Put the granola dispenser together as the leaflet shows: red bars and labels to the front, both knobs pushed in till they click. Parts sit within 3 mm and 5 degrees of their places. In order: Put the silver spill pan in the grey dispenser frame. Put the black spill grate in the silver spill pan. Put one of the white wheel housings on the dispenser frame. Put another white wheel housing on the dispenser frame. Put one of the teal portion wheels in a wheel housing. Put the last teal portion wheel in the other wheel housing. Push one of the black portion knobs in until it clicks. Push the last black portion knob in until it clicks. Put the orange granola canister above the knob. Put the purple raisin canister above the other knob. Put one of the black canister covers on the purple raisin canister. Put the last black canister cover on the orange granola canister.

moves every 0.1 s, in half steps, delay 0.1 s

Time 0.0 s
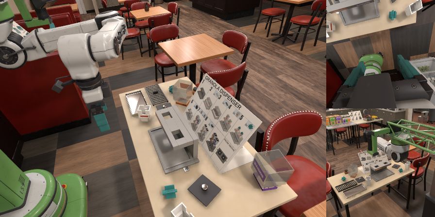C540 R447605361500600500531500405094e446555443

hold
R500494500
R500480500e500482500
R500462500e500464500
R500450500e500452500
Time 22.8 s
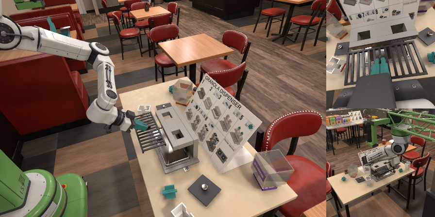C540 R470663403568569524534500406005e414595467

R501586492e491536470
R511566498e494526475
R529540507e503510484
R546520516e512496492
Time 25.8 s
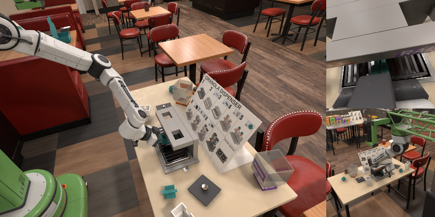C540 R493691409568569525534500406005e417603454

R500500500500500500500
hold
hold
hold
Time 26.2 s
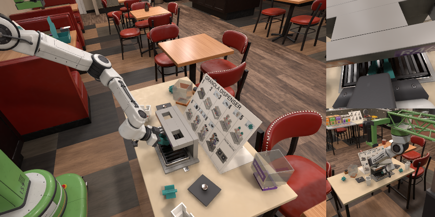C540 R493691409568569525534500406019e417603454

R490494496
R471484491e496496512
R454470484e492494521
R440456482500498500500e487492526
R444438495496494501500e484486538
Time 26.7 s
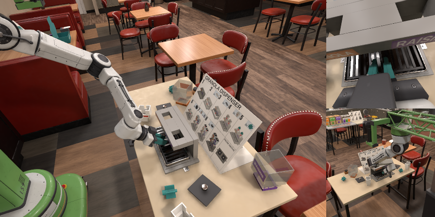C540 R488688407568569524534500406019e416602456

R459414513489486502500e484474550
R474402536485478504540e478468559
R481400552481472503540e471466562
R480420570476464508540
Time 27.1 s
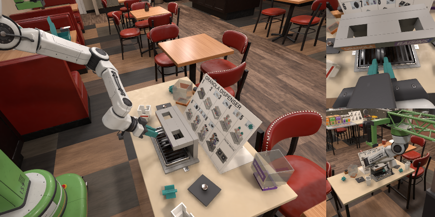C540 R479672409564572526542495409019e413598466

R473452589469456513540
R468478604465448516540e419496559
R466488608462446520540e418496551
R464494606462448524538e424496542
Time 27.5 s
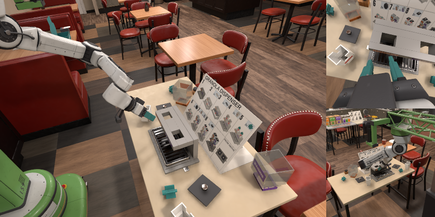C540 R473661426550582527568482429051e400594479

R463500601463450528500e432500533
R466514596466454531500e446504519
R467534586468460531500e458510507
R472546572473468528500e472512499
